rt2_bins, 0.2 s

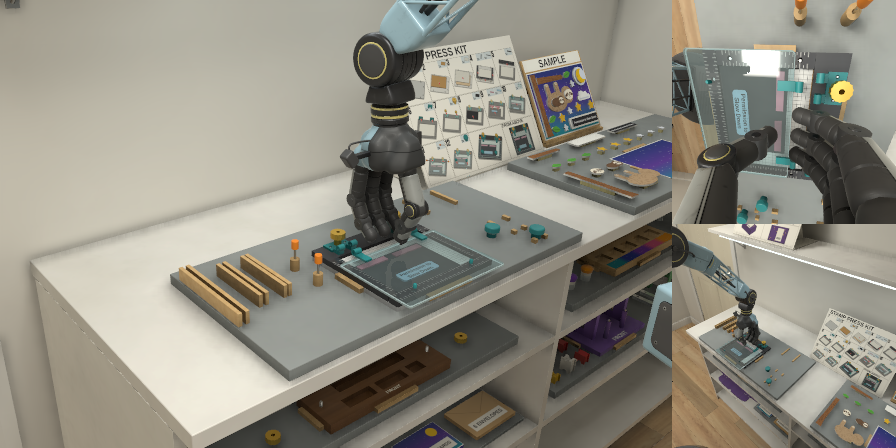R 657 283 930, -11 -4 -99, 95 28 -11, 16, tips 0 -21 176, 30 19 178, 0 19 178, -30 19 178. Base. Camera -283 802 1439, 83 -37 -43, -39 -92 3

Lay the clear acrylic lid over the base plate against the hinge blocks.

0 105 121 131 131 116 130 228 128 128 128 128 128 128 128 128 128 128 128 128 128 128 128
